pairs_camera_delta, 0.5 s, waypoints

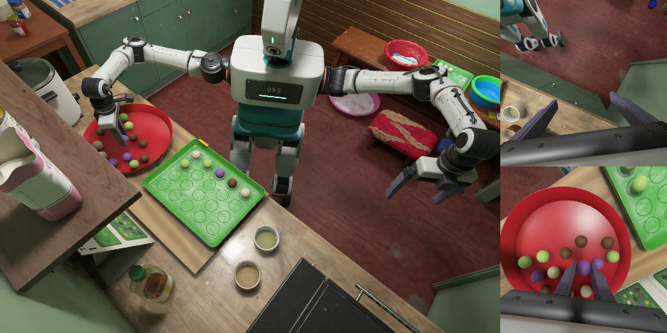R -493 -107 1085, -4 53 85, 18 84 -52, 33. L 478 88 815, -4 53 85, 99 12 -4, 128. Base. Camera 989, 4 -53 -85

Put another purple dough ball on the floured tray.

R: position x=+185 y=+64 z=-35 rotation rx=+0.1 ry=+0.3 rz=-0.1 grip=-1 | L: position x=+0 y=+0 z=+0 | base forward=+0 left=+0 turn_left=+0.0
